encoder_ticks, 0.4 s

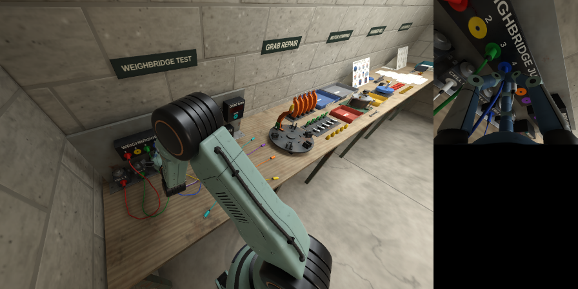R joints -21 38 121 23 -70 53, 619 151 1057, 99 -1 -11, 5 -87 49, 1, tips 0 -8 146, 4 3 144, -10 7 147. Torso joints 310. Base. Camera 37 167 1567, 62 -38 -69, -52 -85 0
1804,2483,3428,2312,1250,2647,1,0,-8,146,4,3,144,-10,7,147,310,0,0,2048

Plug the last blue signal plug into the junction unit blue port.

1816,2506,3379,2300,1269,2642,0,0,-3,143,0,0,142,-1,0,142,310,0,0,2048
